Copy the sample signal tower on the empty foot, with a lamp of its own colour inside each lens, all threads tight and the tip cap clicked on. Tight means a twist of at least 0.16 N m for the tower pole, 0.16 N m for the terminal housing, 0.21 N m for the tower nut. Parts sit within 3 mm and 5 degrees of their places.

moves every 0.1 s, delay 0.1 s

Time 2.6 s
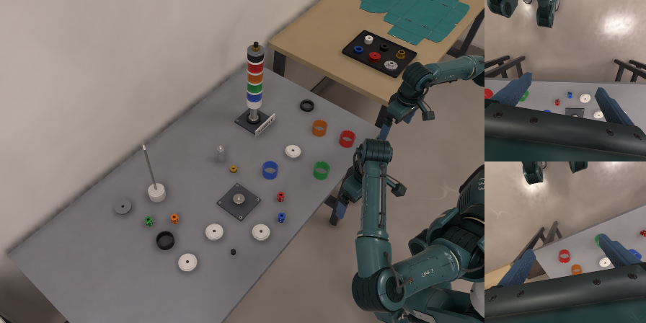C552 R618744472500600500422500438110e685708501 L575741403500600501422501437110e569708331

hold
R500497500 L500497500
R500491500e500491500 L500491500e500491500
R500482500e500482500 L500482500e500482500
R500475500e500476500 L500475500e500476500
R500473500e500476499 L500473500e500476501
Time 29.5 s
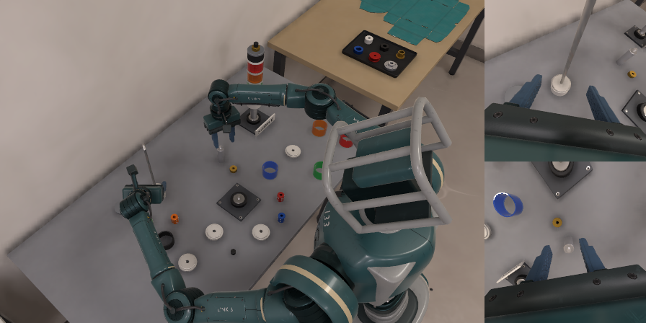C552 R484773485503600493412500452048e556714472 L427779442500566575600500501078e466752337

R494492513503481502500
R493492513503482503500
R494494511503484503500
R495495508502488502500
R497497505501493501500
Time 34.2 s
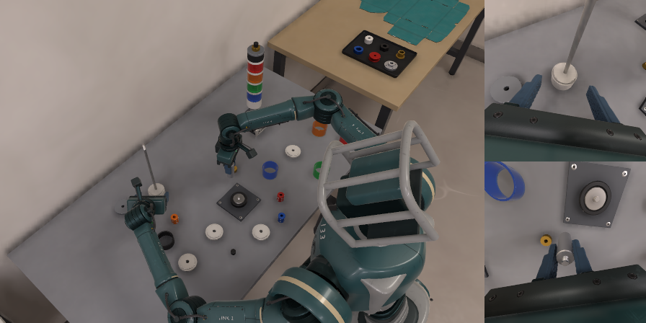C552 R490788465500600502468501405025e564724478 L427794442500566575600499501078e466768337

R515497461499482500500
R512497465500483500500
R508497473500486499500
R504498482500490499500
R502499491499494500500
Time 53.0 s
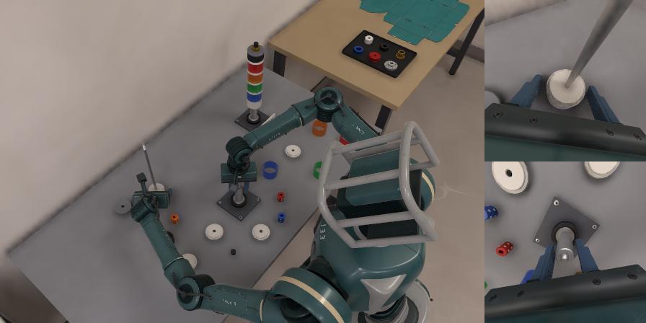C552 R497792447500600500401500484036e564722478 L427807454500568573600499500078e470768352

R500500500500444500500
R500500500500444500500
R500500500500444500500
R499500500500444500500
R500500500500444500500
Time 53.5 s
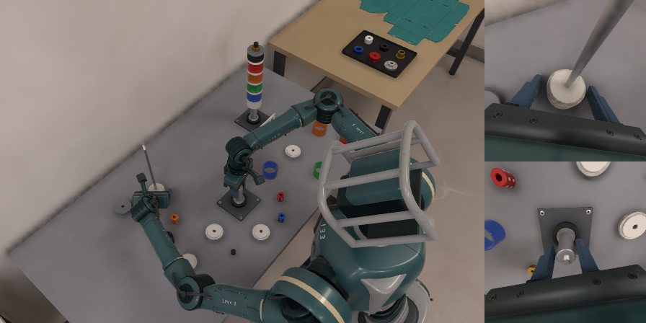C552 R497792447500600500462500408036e564724478 L427808454500568573600499500078e470768352

R500500500500448500500e498501499
R500500500500467500500
hold
R500500500500498500500
hold
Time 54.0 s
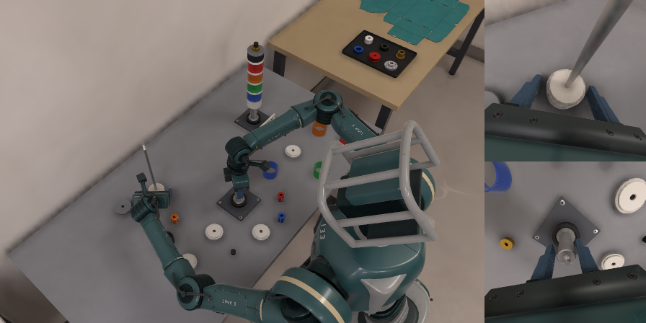C552 R496792447500600500521500402036e564725478 L427808454500568573600499500078e470768352

hold
R500500499
R500500499500500500480
R500499499
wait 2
R500499500500504500500
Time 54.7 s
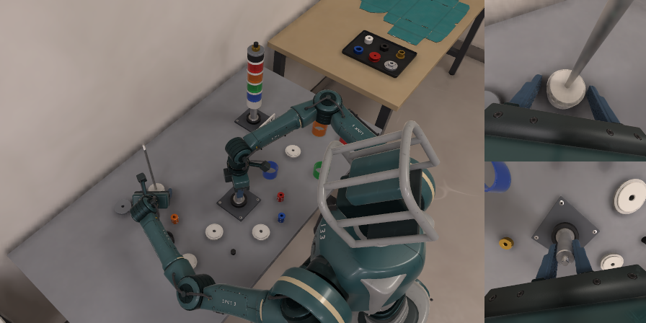C552 R497792446500600500521500402025e564725478 L427808454500568573600499500078e470768352

R500499501501523500500
R500499501501543500500
R500500501500554500500
R500500501500556500500
R500500501500556500500e500493499
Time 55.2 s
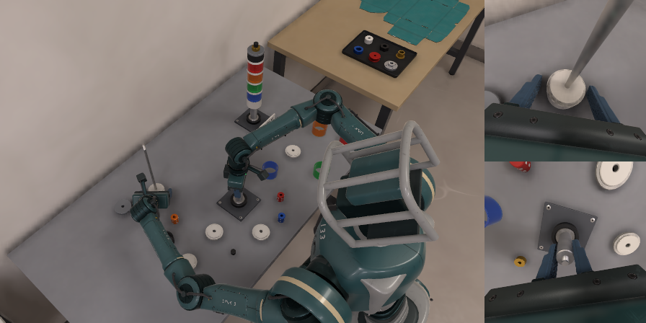C552 R497792446500600500480500402025e564725478 L427808454500568573600499500078e470768352

R500500501500556500500
R500500500500556500500
R500500500500556500500
R501500500500555500500
R501500500500556500500
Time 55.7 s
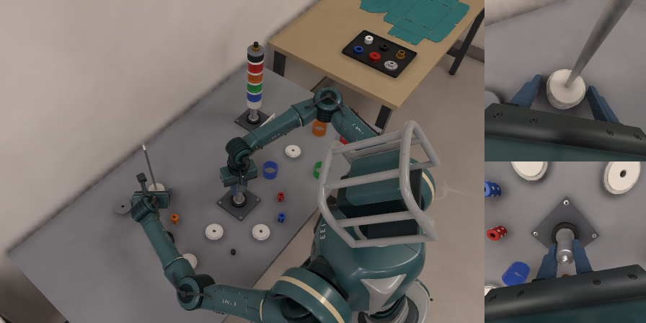C552 R497792446500600500406500466025e564722478 L427808454500568573600499500078e470768352

R501500500500556500500e499493498
R500500500500556500500
R500500500500556500500
R500500500500556500500 L500500500
R500500500500556500500
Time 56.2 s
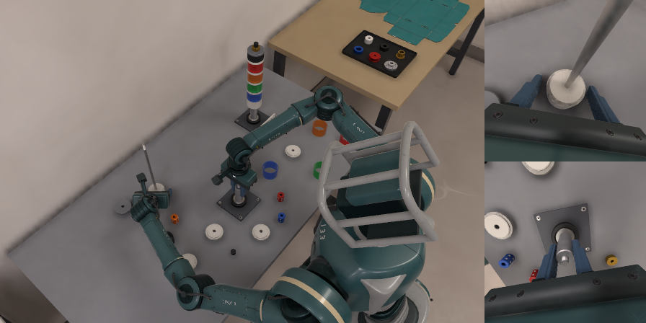C552 R497792446499600500428499569025e563720477 L427808454500568573600499500078e470768352

R500500499500556500500
R500500499500555500500e498492497
R500500500500556500500
R500500500500556500500
R500500500500554500500
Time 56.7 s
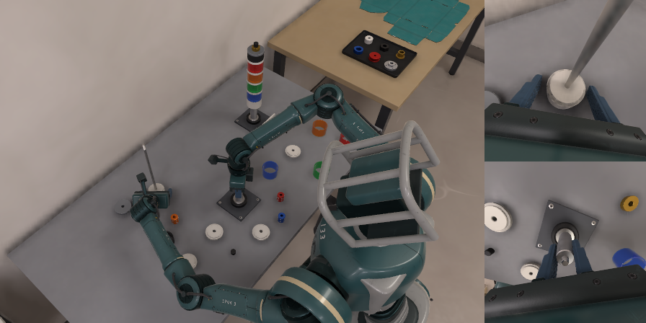C552 R497792446500600501521500598025e563717476 L427807454500568573600499500078e470768352

R500499500500544500500
R500499500500532500500
R500499500500518500500
hold
R499499500500502500500
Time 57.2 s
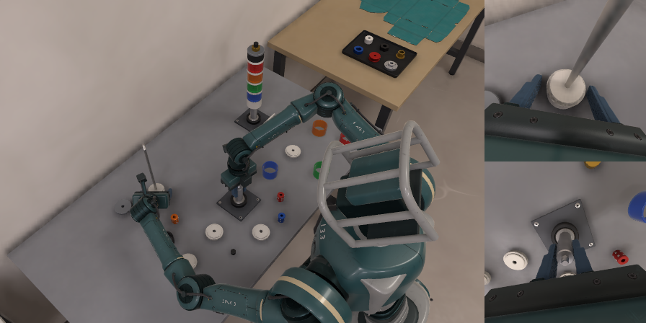C552 R497792446500600500577500564026e563715475 L427808454500568573600499500078e470768352

hold
R500499500500501500511 L500500500500500500468
hold
R500500500
hold
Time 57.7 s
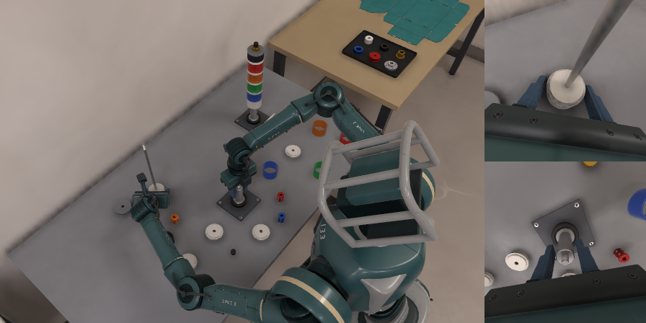C552 R497791446500600500579500562036e563715475 L427808454500568573600499500060e470768352

hold
hold
R500498500 L500498500
R500487500 L502489500500501500500
R500473501500499500500e504484498 L506479500500503500500
R503463503500495500500 L519473498500509500500
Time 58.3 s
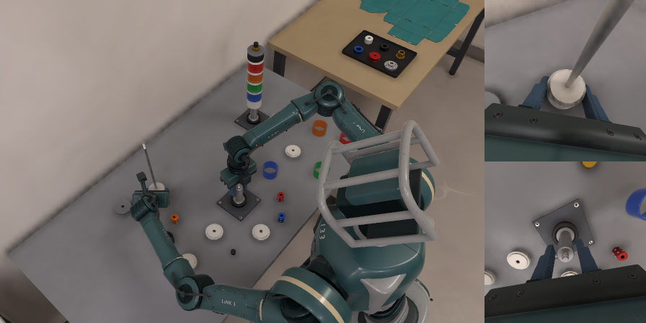C552 R497788446500600500579500562036e563714475 L427805454501568573600499499055e470768352

R507459507500490500500 L532475497500514500500
R509461510500485500500 L540479496501518500500
R510464512500482500500 L543483496501520499500
R511467513500481500500 L544484495500520499500
R511468513500481499494 L544484495500520500500
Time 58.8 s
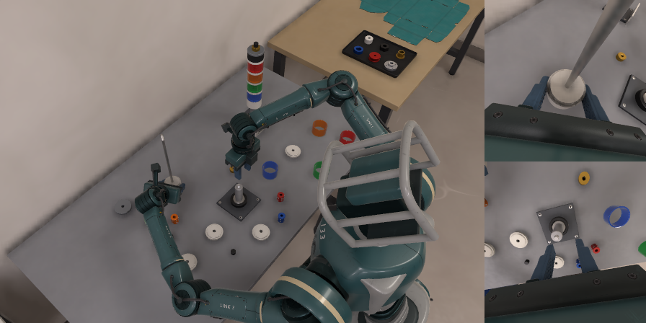C552 R501768451499600500562500578036e570705477 L445794452522567571596499472055e468766348

R511468513500481499500 L544484495500521500500
R511467513500482500500 L544485494500521499500
R512468513500482500500 L543485495500520499500
R511468513500481500500 L542485495500520500500
R511468513500481500500 L541484495500520500500
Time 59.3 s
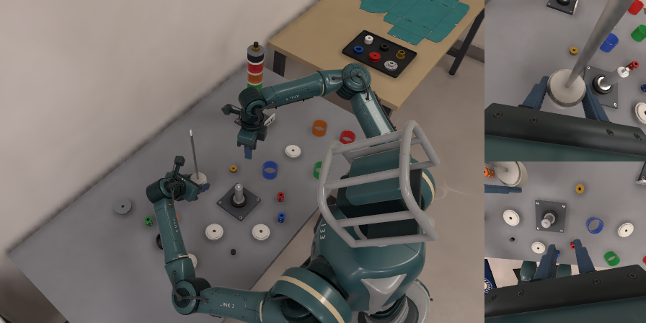C552 R506753457500600500536500593030e578701479 L465786450544567560582498442055e467766349

R511468513500481500500 L540484494500520500500
R511467512500481500500e510489498 L539485494500520499500
R510469512500482499500 L537486495500520499500
R509474511501485500500 L536488496500520500500
R507481508500485500500 L534491496500519500500
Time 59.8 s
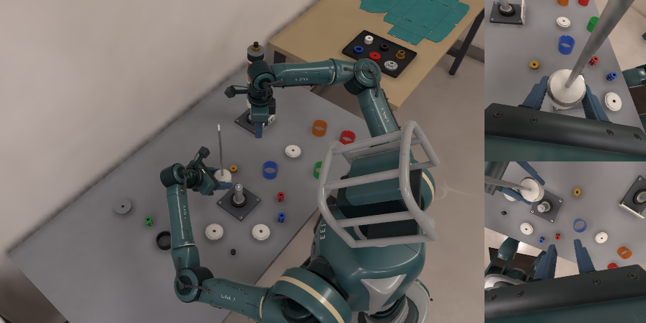C552 R512734464500600500499500600030e584696479 L488777447565566538553498415055e469763355

R504489504500473500500 L528497498500515500500
R501496501500458500500 L520503500500511500500
R499501501500449500500e497501500 L511504500
R499501501500447500500e500498499 L504501500500502499500
R500500500500447500500
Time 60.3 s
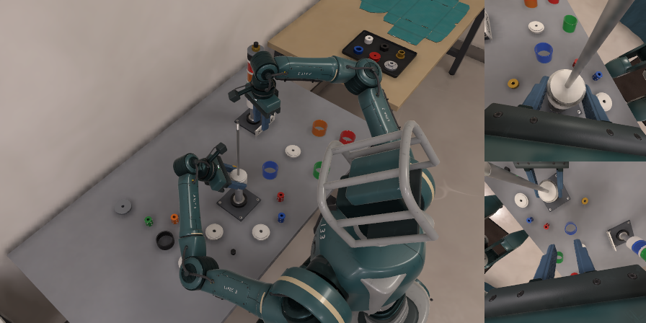C552 R513731466500600500438500578030e585697480 L499777447571566524534498406055e472762362

R500500500500448500500e499500500
R500501500500448500500e500498499 Le502503501
R500499499500447500500
R500500500500447500500e499500500
R499500501500448500500e500498499
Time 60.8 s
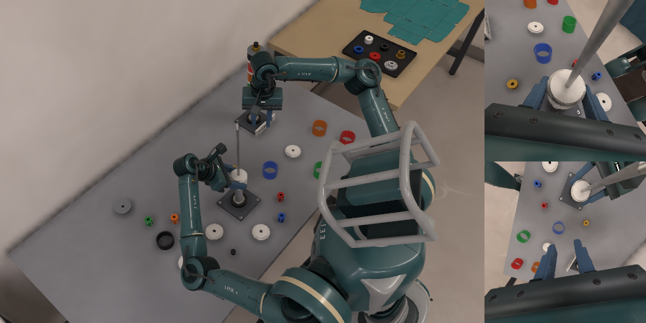C552 R514730466500600500400500494030e584697480 L499777446572566524534498406055e472763363

R500500500500448500500
R500500500500451500500e500498499
R500501500500469500500
R500499499500488500500
hold
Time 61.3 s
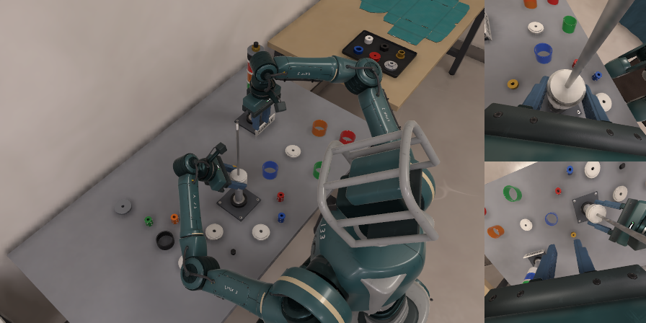C552 R513731466500600500431500428030e584696479 L499777446572566524534498406055e472763363

L500500500
R499498498500500500500 L500501500
R497492490500496500500 L500506499
R493484480500492500500e490489489 L500512498500500501500
R488475470500487500500e485479480 L500512498
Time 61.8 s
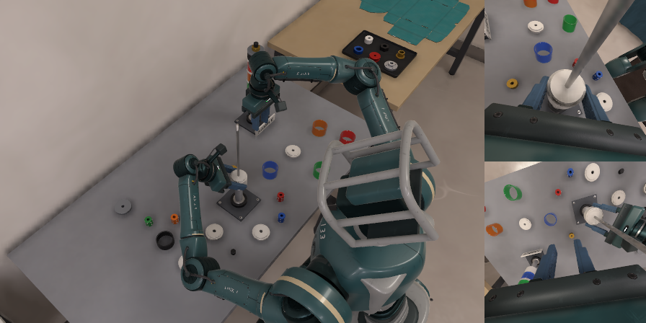C552 R513729464500600500433500426030e583696479 L499778447571566524534498406055e472763363

R485470464500483500500e482475474 L500508499
R483471468500482500500e479481474 L500505500
R482475475500481500500
R480480484500481500500
R479485492500482500500
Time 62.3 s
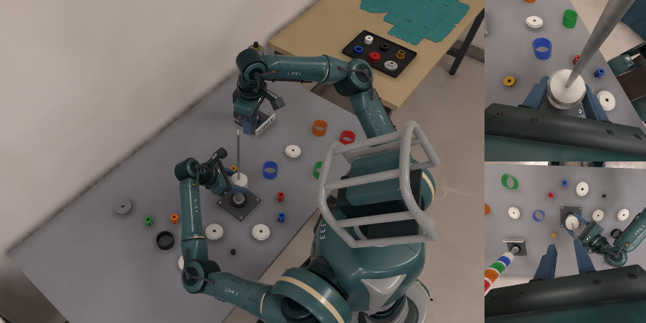C552 R504714448500600500460500408030e573686467 L499782446571566524534498406055e473765362

R482493497500484500500
R486500499500487501500
R492515500500492501500
R496528500
R498535501
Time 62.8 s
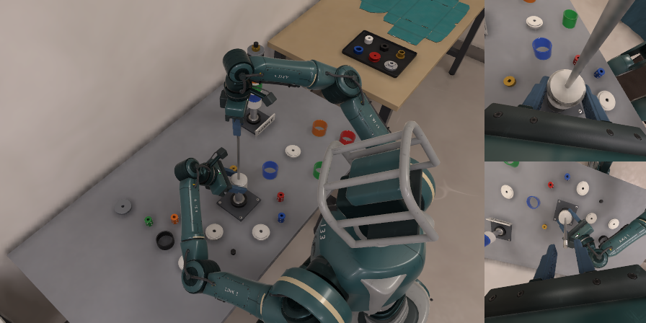C552 R497715446500600500482500402030e565687461 L499782446571566524534498406055e473765362

R500533500500500500500
R500525500e503507509
R500517500e503503505
R500508500
hold
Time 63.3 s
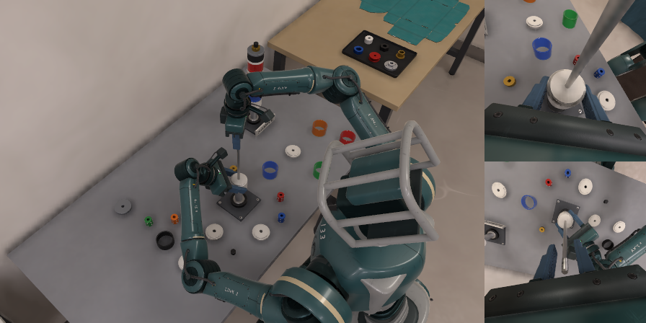C552 R497729446500600500482500402030e566692467 L499782446571566524534498406055e473765362

hold
hold
R500500500500500500470 L500500500500500500512
hold
hold
L500500500
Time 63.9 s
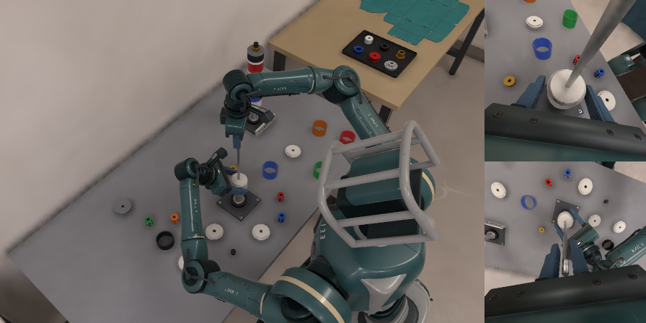C552 R496729446500600500482500402014e566693467 L499782446571566524534498406067e473765362

hold
hold
R500500501500512500500
R500500501500532500500
R501500501500547500500
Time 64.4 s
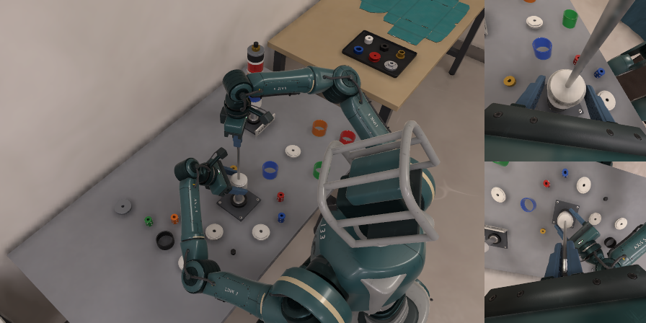C552 R496729446500600500470500405007e566692467 L499782446571566524534498406067e473765362

R501500500500553500500
R500500500500554500500e504489494
R500500500500554500500
R501500500500553500500
R501500500500553500500
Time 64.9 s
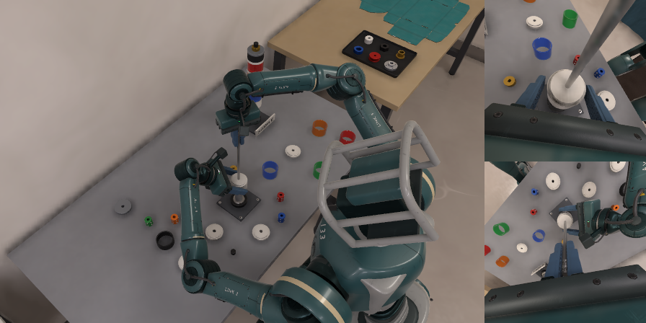C552 R497729446500600500408500460007e568688465 L499782446571566524534498406067e473765362

R500500500500554500500e504489492
R500500500500554500500
R500500499500553500500 L500500500
R500500499500553500500e503488490
R500500500500554500500
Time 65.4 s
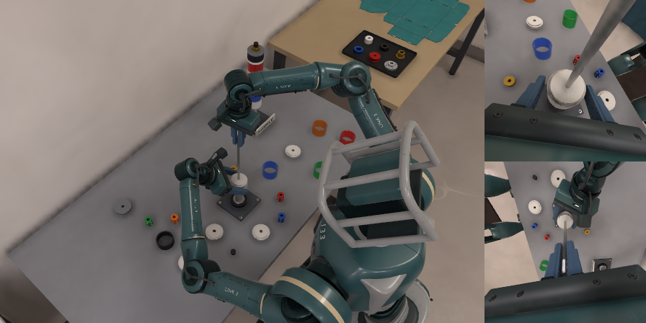C552 R497729446500600500421500561007e570683461 L499782446571566524534498406067e473765362

R500500500500554500500
R500500500500553500500
R500500499500553500500e502489487
R499500499500554500500
R499500500500553500500
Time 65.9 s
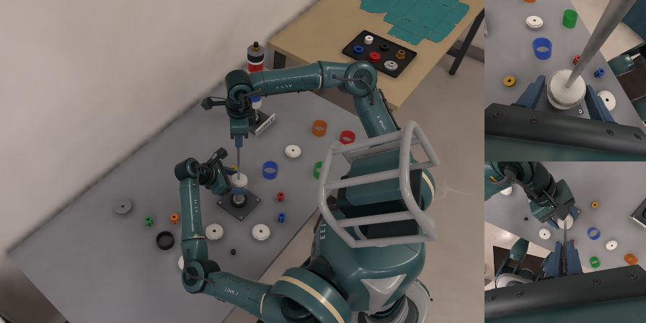C552 R497729446499600500506500600007e572677456 L499782446571566524534498406067e473765362

R499500500500553500500
R499500500500553500500e500495494
R499500500500554500500e499500499
R499500500500554500500e499502503
R499500500500554500500e499501500
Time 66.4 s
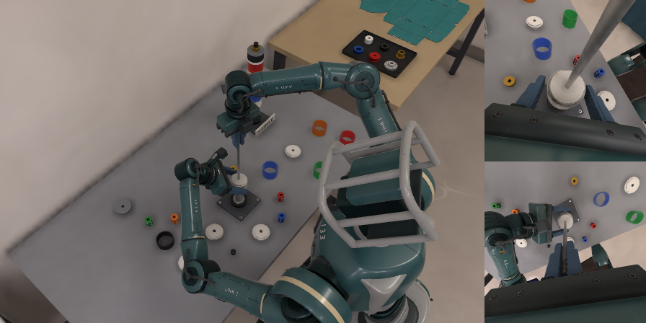C552 R497729446499600500586500551007e572674452 L499782446571566524534498406067e473765362

R500500501500553500500e499500500
R499500501500553500500e499500500
R500500501500553500500e499499499
R500500501500554500500e499500500
R500500501500554500500
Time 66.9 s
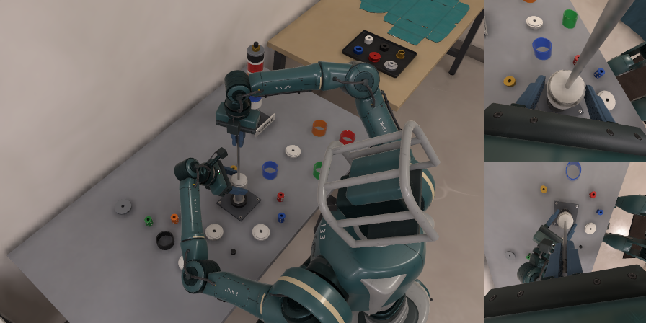C552 R497729446500600500591501458007e572674452 L499782446571566524534498406067e473765362

R500500501500542500510
R500500500500521500500
R500500500500506500500
hold
R500500500500488500500
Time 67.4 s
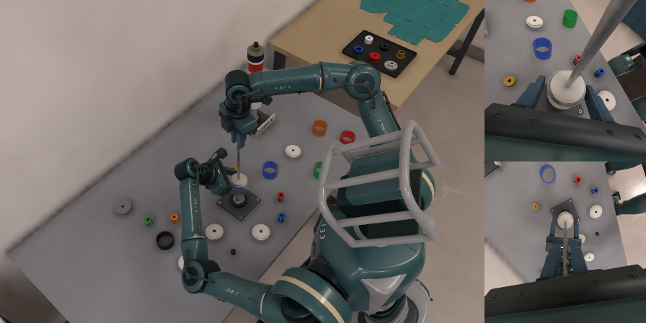C552 R497729446500600500560501420017e572673450 L499782446571566524534498406067e473765362

R500500500500467500500
R500500500500452500500
R500500500500447500500
R500500499500446500500
R500500500500447500500
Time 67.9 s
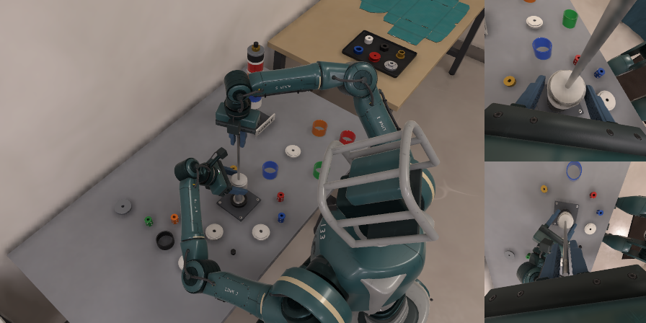C552 R497729446500600500595501468017e571677454 L499782446571566524534498406067e473765362

R501500500500447500500
R501500500500446500500
R501501500500446500500
R500501500500447500500e497509507
R500500500500447500500
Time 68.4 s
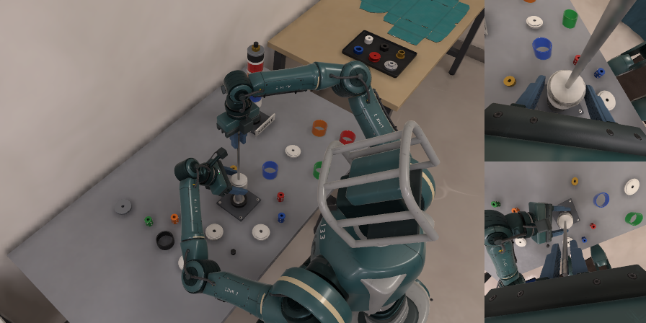C552 R497729446500600500579500561017e570683461 L499782446571566524534498406067e473765362

R500499500500446500500
R500500501500446500500
R500500501500446500500
R500500500500447500500e497508505
R500500500500447500500
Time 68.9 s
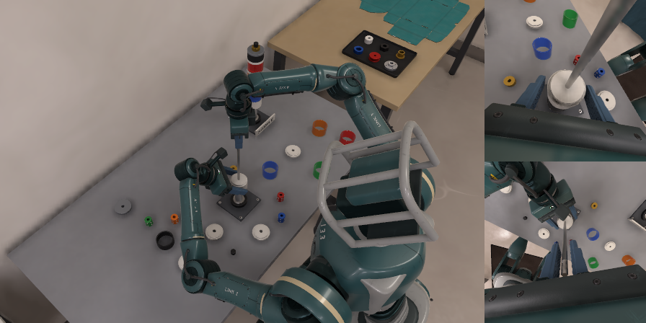C552 R497729446500600500484500599017e568688465 L499782446571566524534498406067e473765362

R500500500500446500500
R500501500500446500500
R500501501500446500500
R500500501500447500500e497507503
R500500500500447499500
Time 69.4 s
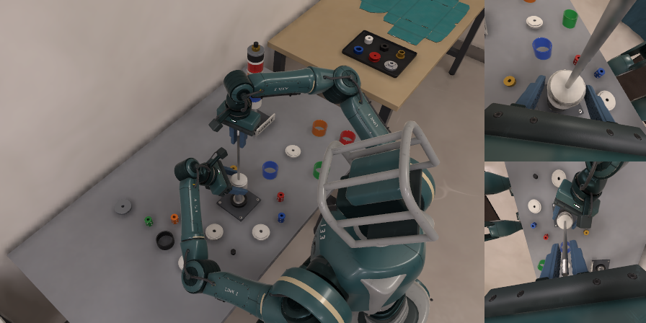C552 R497729446499600500409499542017e567693468 L499782446571566524534498406067e473765362

R499500499500446499500
R499500500500446500500e499501500
R500500500500447500500e501498500
R500500500500458500500
R500501500500478500500
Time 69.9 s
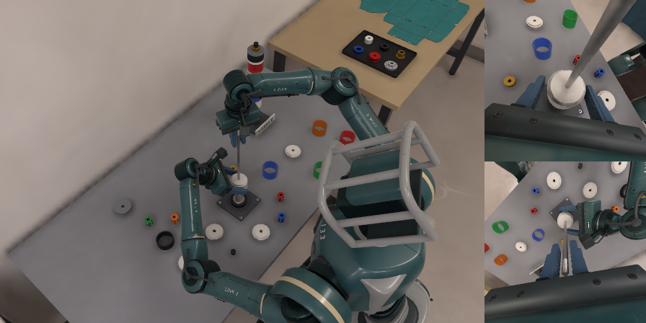C552 R497729446500600500413500450017e566695468 L499782446571566524534498406067e473765362

hold
R500499500
hold
hold
R500500500500500500482
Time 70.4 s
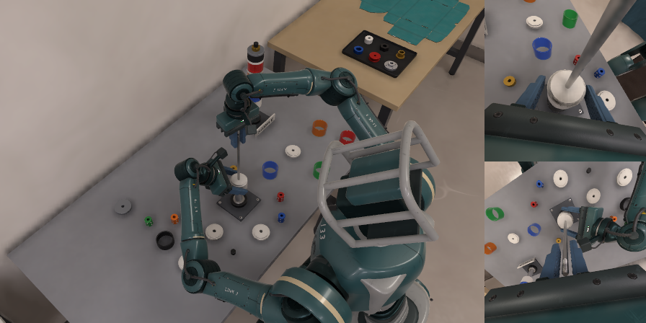C552 R497729446500600500419500441017e565696468 L499782446571566524534498406067e473765362

hold
hold
hold
hold
hold
R500500500500512500500
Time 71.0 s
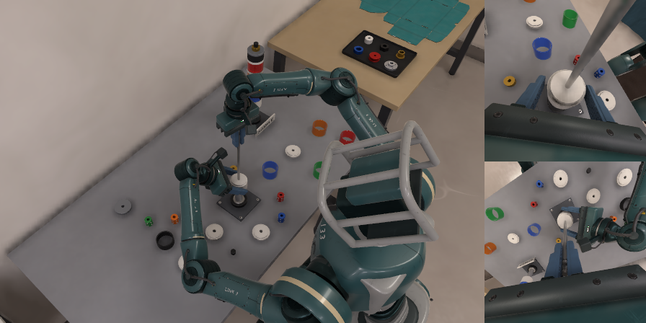C552 R497729446500600500419500441007e565696468 L499782446571566524534498406067e473765362

R500500500500533500500
R500500499500548500500e504490496
R500500499500552500500
R501500499500553500500
R500500500500554500500
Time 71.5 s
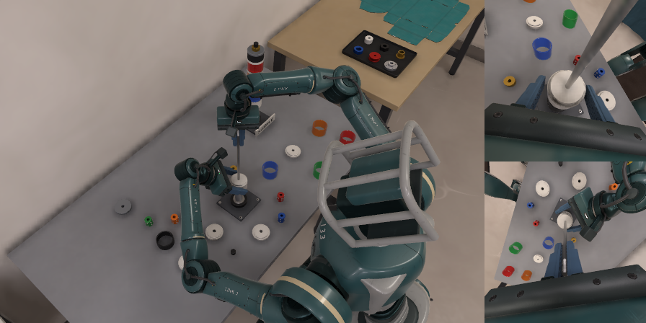C552 R497729446500600500400500506007e567693467 L499782446571566524534498406067e473765362

R500500499500553500500
R500500499500553500500e504489494
R500500499500553500500
R500500499500553500500
R500500499500554500500
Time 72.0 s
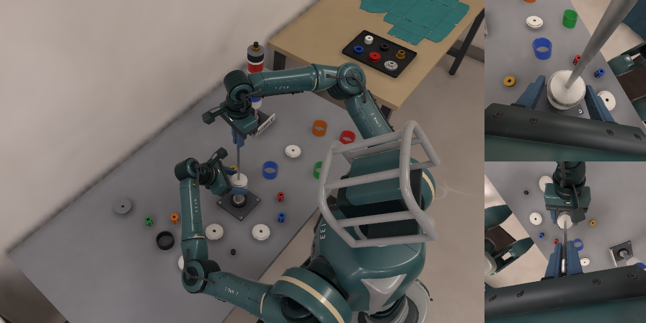C552 R497729446500600500440500580007e568688465 L499782446571566524534498406067e473765362

R499500499500554500500e503489491
R499500499500553500500
R499500500500554500500
R499500500500554500500
R499500500500553500500e502488489
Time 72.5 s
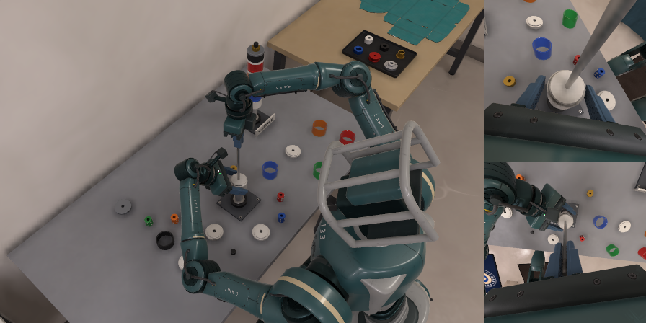C552 R497729446500600500533500594007e570683461 L499782446571566524534498406067e473765362

R499500500500553500500
R499500500500553500500
R499500500500553500500
R499500500500554500500
R499500500500554500500
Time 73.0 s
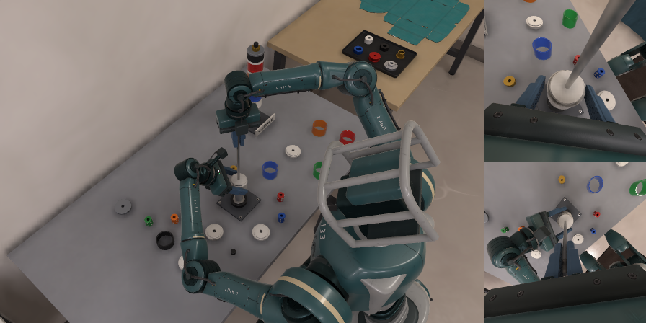C552 R497729446499600500596501526007e571677456 L499782446571566524534498406067e473765362

R499500501500553500500
R500500501500553500500e500495492
R500500501500553500500
R500500501500542500510
R500500500500522500500
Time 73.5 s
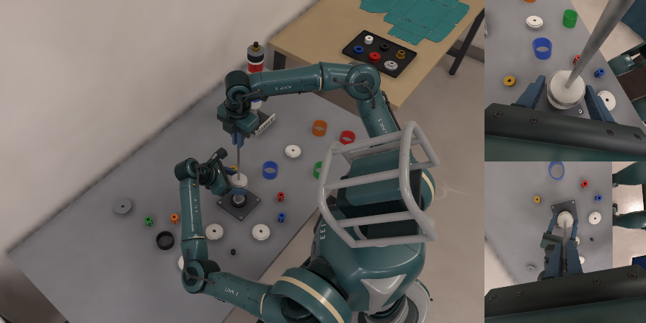C552 R496729446499600500576501435007e572674450 L499782446571566524534498406067e473765362

hold
hold
R500500500500487499500
R500500500500466500500
R500501500500450500500
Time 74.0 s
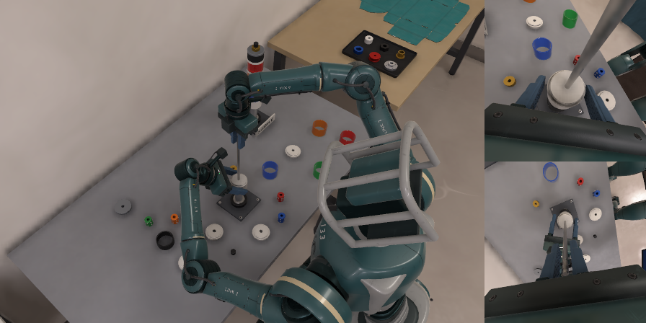C552 R496729446500600500567500426017e572673449 L499782446571566524534498406067e473765362

R501500500500445500500
R500500500500445500500
R500500500500445500500e498509511
R500500500500444500500
R501500500500444500500
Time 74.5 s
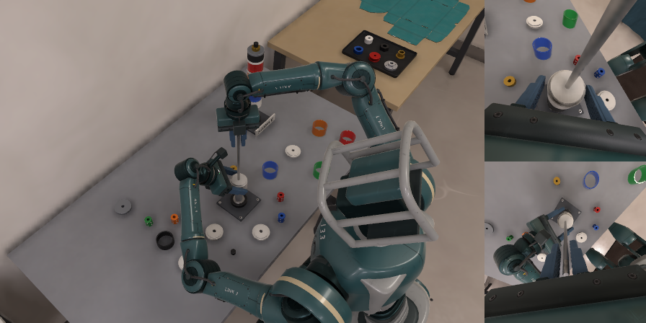C552 R497729446500600500599500512017e571678456 L499782446571566524534498406067e473765362

R501500500500445500500
R500500500500445500500
R500500500500445500500e497509507
R500501500500445500500
R500500500500444500500
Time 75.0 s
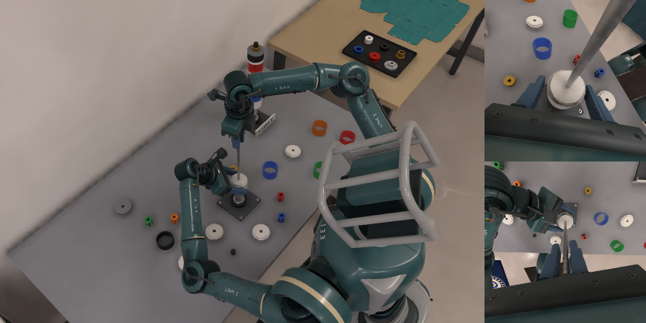C552 R497729446500600501533500594017e570684462 L499782446571566524534498406067e473765362

R500500500500444500500
R500500501500445500500
R500500501500445500500e497508505
R500500501500445500500
R500500500500444500500
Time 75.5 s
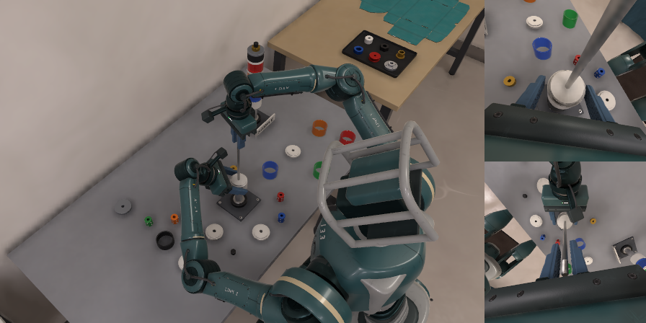C552 R497729446499600501438499578017e568690466 L499782446571566524534498406067e473765362

R500501500500444499500
R500500500500445499500e496508503
R500500500500445500500
R499500500500444500500
R499501500500444500500e498504501
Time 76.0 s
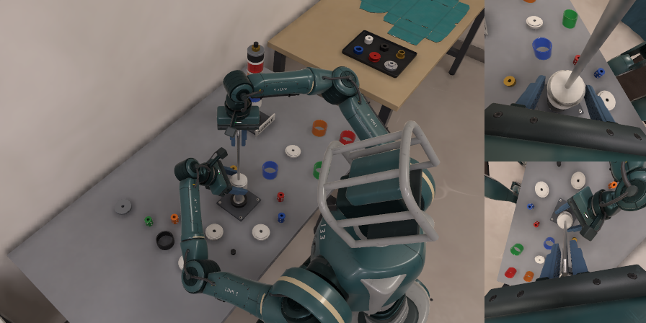C552 R497729446500600501400500499017e566694468 L499782446571566524534498406067e473765362

R499500500500445500500e500498499
R500499500500457500500
R501500500500478499500
hold
hold
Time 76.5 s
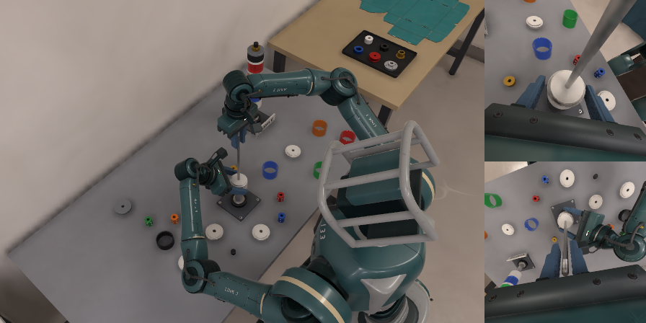C552 R497729446500600500431500428017e565696468 L499782446571566524534498406067e473765362

hold
R499500500500500500482
hold
R500500500
hold
R500500500500512500500
